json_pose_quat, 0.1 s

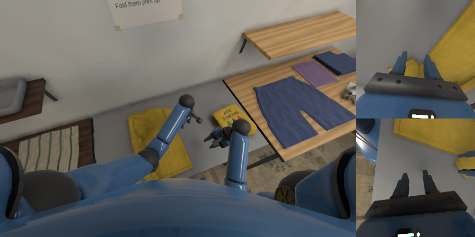R 360 -173 95, 2 43 -90, 68 65 33, 38. L 492 -41 69, 0 0 -100, -69 72 0, 44. Base. Head 0 60. Camera 97 0 821, 50 0 -87, 0 -100 0
{"right": {"position": [0.360, -0.173, 0.095], "rotation": [0.071, -0.361, -0.906, -0.208], "gripper": 0.038}, "left": {"position": [0.492, -0.041, 0.069], "rotation": [0.002, 0.371, -0.929, 0.000], "gripper": 0.044}, "base": [0.000, 0.000, 0.000], "head": [0.000, 1.047]}

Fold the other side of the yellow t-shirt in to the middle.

{"right": {"position": [0.345, -0.161, 0.093], "rotation": [0.064, -0.297, -0.935, -0.183], "gripper": 0.036}, "left": {"position": [0.505, -0.040, 0.070], "rotation": [0.000, 0.407, -0.913, 0.001]}, "base": [0.000, 0.000, -0.001]}
